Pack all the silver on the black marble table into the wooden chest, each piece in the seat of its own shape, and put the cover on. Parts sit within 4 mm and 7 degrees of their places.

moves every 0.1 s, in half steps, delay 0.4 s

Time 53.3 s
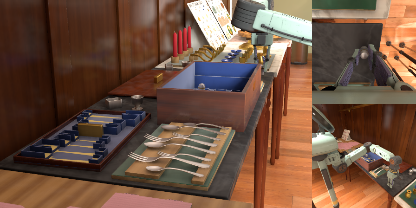C516 R612591704500600500595500468022e579531620

R457402453
R444418439
R430438425
R422456416
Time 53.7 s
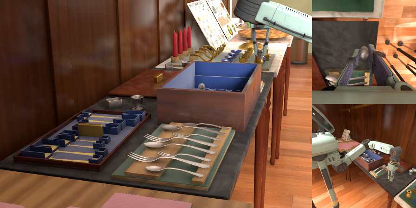C516 R610575702500600500595500468022e581523617

R418476411
R417490409
R418498411
R415500410
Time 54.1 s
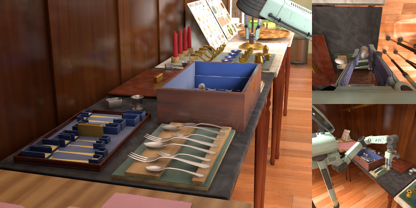C516 R599557689500600501595500468022e581517603

R417500409
R418502411e515510427
R418504411e523498430
R418508411e521504437
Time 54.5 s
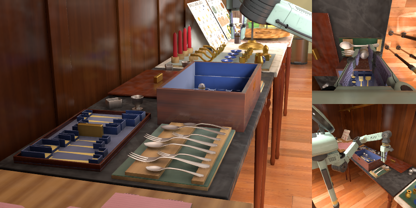C516 R578553668500600500595500468022e581520584

R422528416
R431554427e513522449
R449584445e514518455
R468602465e506534463
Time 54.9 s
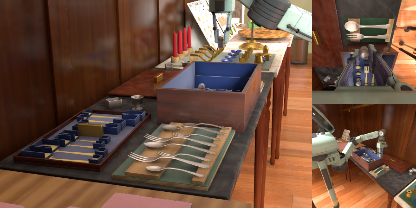C516 R560554648500600500595500468022e584522568

R485604485e498544475
R497588497
R503554501
R500526500
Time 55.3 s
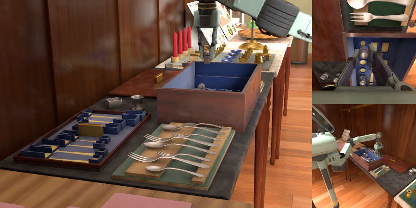C516 R547567634501600500595499468022e587527557

R500512500
hold
R500500500
R500500500
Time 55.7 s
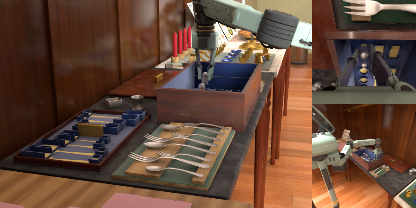C516 R546583633500600500595500468022e586535553

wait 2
R500506500
R500512500
R500516500
R500516500
R500516500
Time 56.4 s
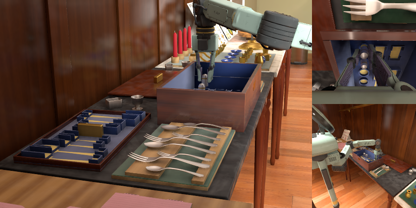C516 R546584632500600500595500468022e586536552

R500514500
R500508500
hold
hold
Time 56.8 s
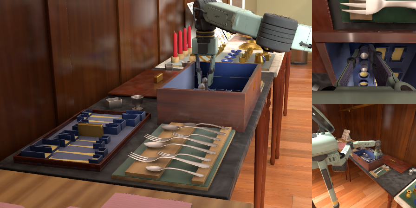C516 R546588633500600500595500468022e586537552

R500500500500500500511
hold
hold
hold
hold
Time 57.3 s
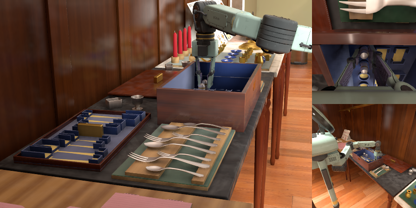C516 R546590633500600500595500468022e586538552

hold
R500472500
R500438500
R503406501500496500500
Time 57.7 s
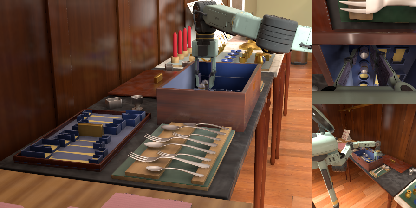C516 R546590633500600500595500468033e586538552

R506390504500490500497
R516392513500472500500
R526402522500454500500
R532426526500442500500
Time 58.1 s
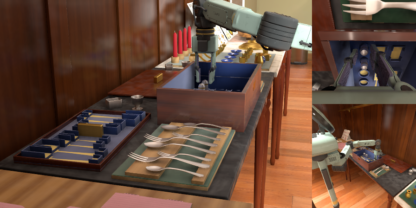C516 R546583633500600500595500468033e586535553

R537452526500436500500
R537474526499436498500
R536484529499436498500e505478513
R536492529500436500500e498494512
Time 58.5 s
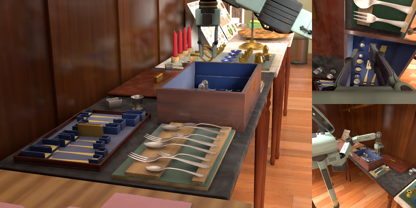C516 R549561635500600500599500488030e588522557

R537498528500434500500e491506510
R537506526502434499500e491508510
R535514527502436499500e497500508
R535528527500436500500e491508510
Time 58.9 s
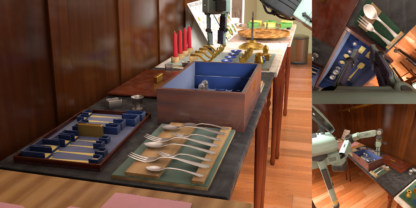C516 R557553641500600500594500535030e591514560

R535546527500436500500e489514509
R529576523499448498500e477540503
R522602517501460497500e471558499
R513606510502478499500e478554494
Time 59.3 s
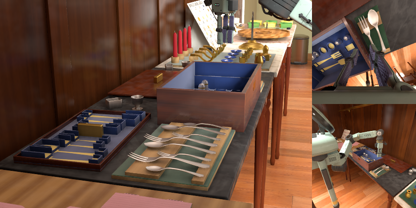C516 R564554646500600500571500571030e590514562

R505590502e486542493
R502556499
R500524500500500500500
R500510500
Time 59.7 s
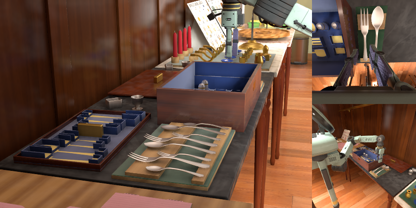C516 R571570651500600500533500595030e586522563

R500506500
hold
hold
R498518501
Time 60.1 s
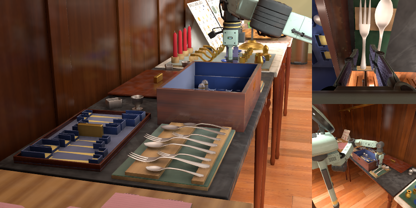C516 R572583652500600500530500596030e584528562

R496536502
R498538501
R500526500
R500512500
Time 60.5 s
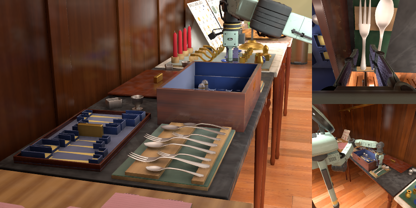C516 R572584652500600500530500596030e583528562

R500504500
hold
R500500500500500500470
R500500500
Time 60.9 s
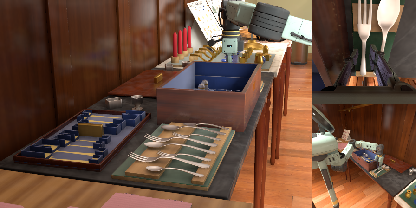C516 R571590652500600500530500596030e582531562

hold
hold
hold
hold
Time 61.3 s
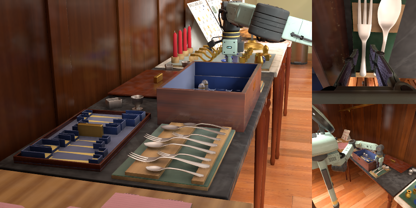C516 R571591652500600500530500596029e582531562

hold
hold
hold
hold
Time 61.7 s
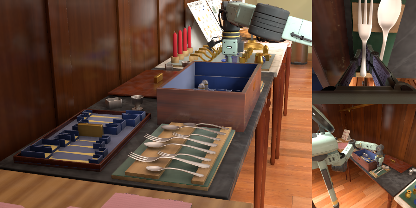C516 R571591652500600500530500596011e582531562

R500484500
R500464500
R499430498
R498402494500502500500
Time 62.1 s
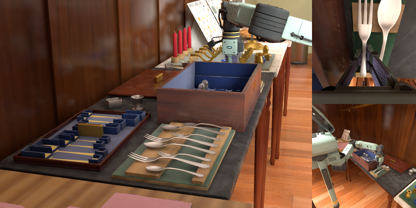C516 R571591652500600500530500596010e582531562

R492384482500512500500
R486384460500524500500
R475404430500542500500e521494461
R465432404500558500500
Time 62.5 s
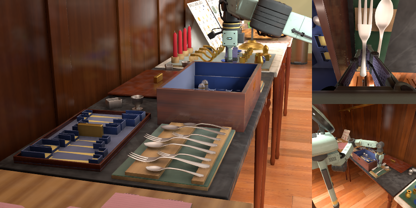C516 R571583652500600500530500596010e584528562

R457462390497566499500e534512432
R456484384497570499500e544506430
R458496383498570501500e551502429
R456502384498570501500e557494433
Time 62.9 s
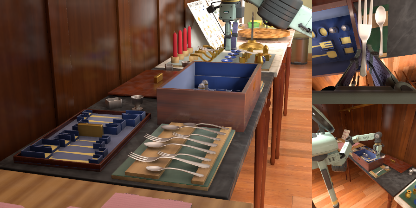C516 R567558641500600501551499586010e588521558

R456504384498570501500e554496443
R458510388500568500500e547506450
R458528389500568500500e547508452
R459548391498566501500e540522455
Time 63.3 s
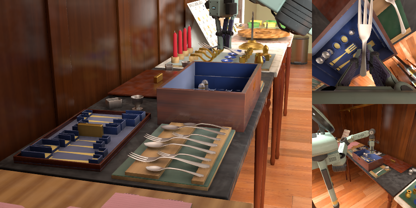C516 R558554616500600501587500549010e597524543

R466578408499556503500e537528459
R473600429499544503500e530534464
R483604455498528501500
R493596477500516500500
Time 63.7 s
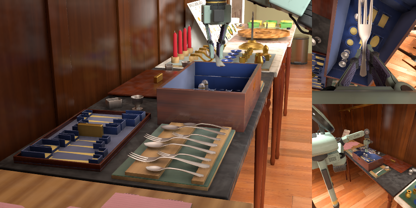C516 R549558592501600501600499500010e608524531

R497562493
R500528500
R500510500
R500506500
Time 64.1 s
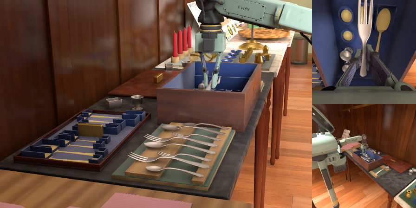C516 R544579578500600500596500472010e613532523

hold
hold
hold
R502504499
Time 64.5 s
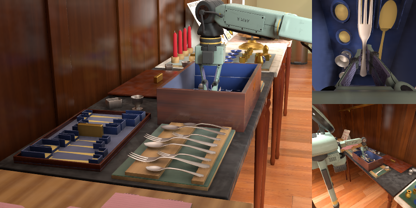C516 R544585578500600500596500471010e614537522

R502510499
R500516500
R501516502
R501516502
R500514500
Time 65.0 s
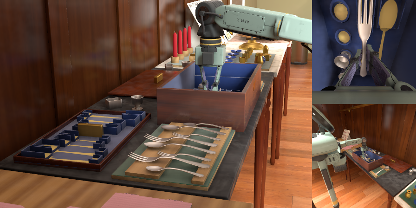C516 R544586578500600500596500471010e614537522

hold
R500502500
R500500500
hold
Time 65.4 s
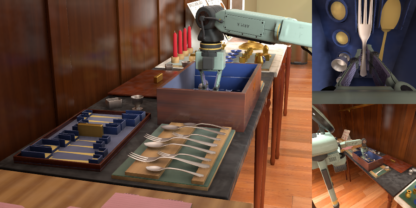C516 R544590578500600500596500471010e614539521

R500500500500500500511
hold
hold
hold
hold
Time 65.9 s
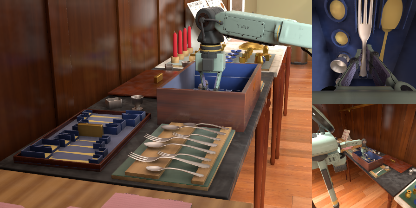C516 R544591578500600500596500471010e614540521

hold
R501468502
R503432507500496500508
R510404528500486500500
R516398550500474500500
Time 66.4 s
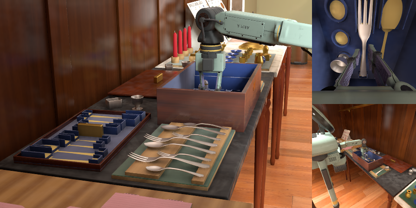C516 R544591578500600500596500471022e614540521

R526412578500458500500
R536436602500446500500
R541468615499440498500
R542488623499438498500e459470552
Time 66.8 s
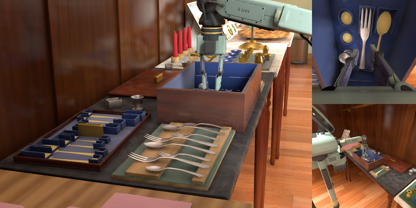C516 R545575582500600500598500478030e613533523

R544498627500436500500e448490556
R543500625502434499500e445496562
R543500625502434499500e442502569
R545500624502434499500e443500578
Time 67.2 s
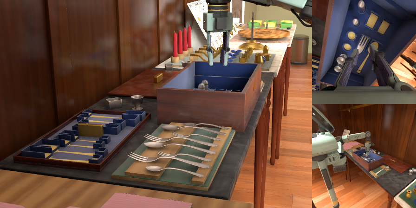C516 R552564601500600500599500512030e609519533

R545502624502434499500e443504587
R542508623501434502500e441516594
R539534616501438502500e452516589
R536560602502446499500e459524580
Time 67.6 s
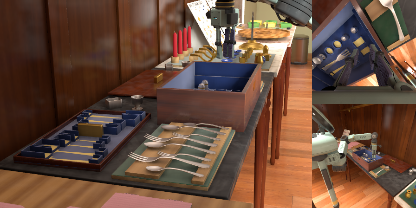C516 R563563631500600499578500562030e597517547

R525578570502464499500e463546552
R513584538502480499500e471550525
R504562514e485534506
R499530503503496501500
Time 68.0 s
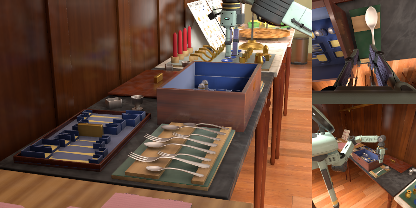C516 R572568657500600499542501591030e586519567

R500510500
R500506500
hold
hold
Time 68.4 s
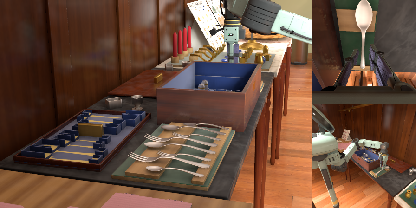C516 R575582665500600499529500596030e580527575

hold
R497518497500502500500
R496536495
R497538497
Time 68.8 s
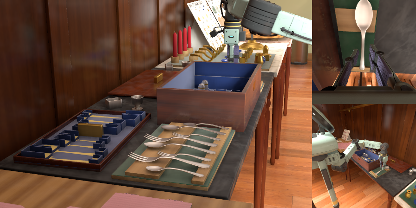C516 R575583665500600500528500596030e579528574

R500526500
hold
R500504500
hold
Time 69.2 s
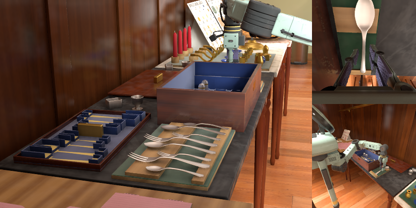C516 R574588664500600500529500596030e579530574

R500500500500500500470
hold
R500500500
hold
hold
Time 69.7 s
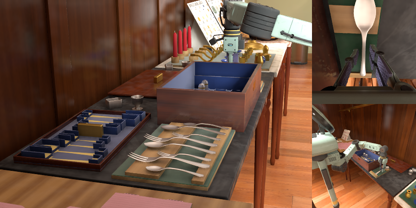C516 R574591664500600500529500596030e579531574

hold
hold
hold
hold
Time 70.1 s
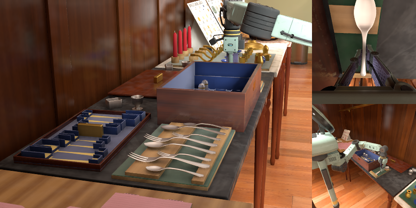C516 R574591664500600500529500596011e579531574

hold
R500486500
R499468498
R500442494500502500500
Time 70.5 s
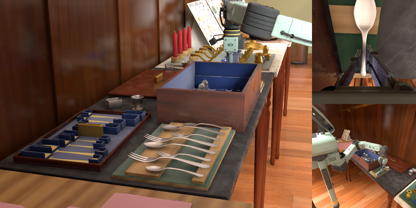C516 R574591664500600500529500596009e579531574

R496418486500508500500
R493404468500516500500
R492402449500526500500
R488414423498538501500e523490447
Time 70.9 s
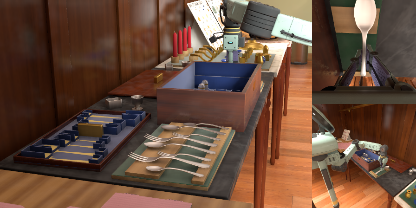C516 R574588664500600500529500596009e579530574

R484434405497546499500
R479460392497554499500e532514420
R477478382497558499500e545508410
R479492381497558499500e558498409
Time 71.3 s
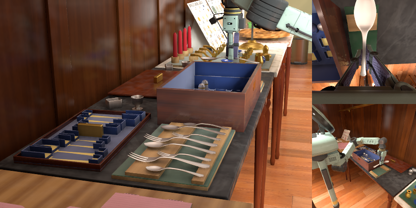C516 R573568657500600501540499591009e583523568

R478498379500560500500e563504411
R477500377500562500500e571502414
R479502381498560501500e572494429
R479504381498558501500e571498436
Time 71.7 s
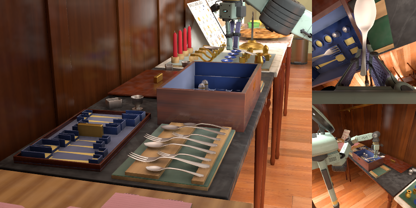C516 R569558635500600500572500570009e590525551

R479508381498558501500e569502443
R478522386498558501500e570502449
R481540391498556501500e567504457
R483568407500546500500e554520463
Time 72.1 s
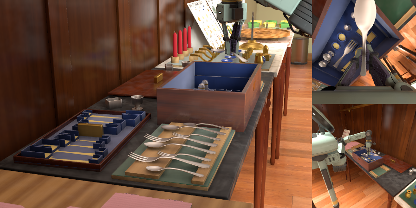C516 R564558609500600501595500531009e605525533

R486588430500534500500e534544467
R492594456498522501500
R496582480498512501500
R500554494
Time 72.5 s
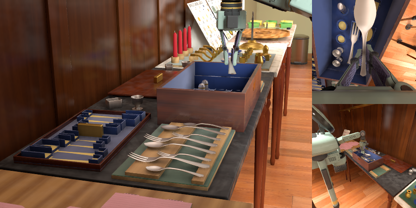C516 R560562584500600500599500489009e620526521

R500526500
R500508500
R500504500
R500502500
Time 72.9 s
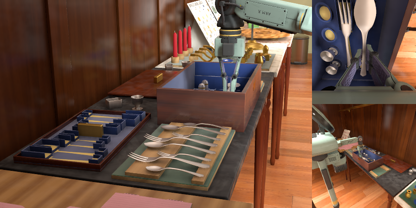C516 R557581573500600500596500471009e625536516

hold
hold
R501506502
R501512502
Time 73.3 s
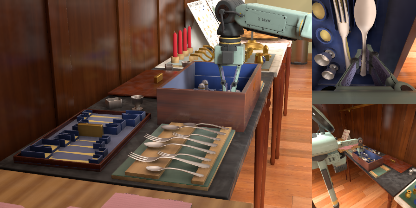C516 R557585573500600500596500471009e625538515

R500516500500502500500
R500516500
R500516500
R500514500
R500508500
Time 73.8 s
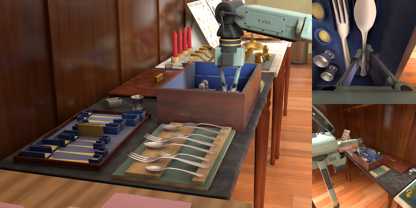C516 R558586573500600500596500471009e625538515

hold
hold
R500500500500500500513
hold
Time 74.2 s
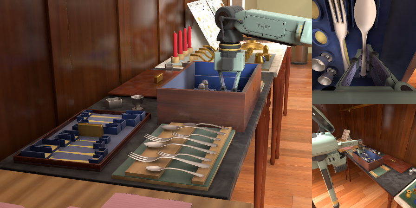C516 R557590573500600500595500470009e625540515

hold
hold
hold
hold
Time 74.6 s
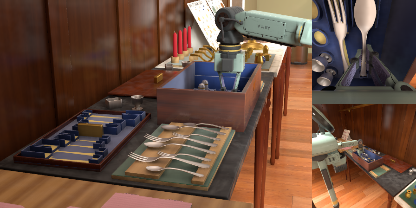C516 R557590573500600500595500470011e625540515

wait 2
R500474500
R500446500
R500420500
R500406500
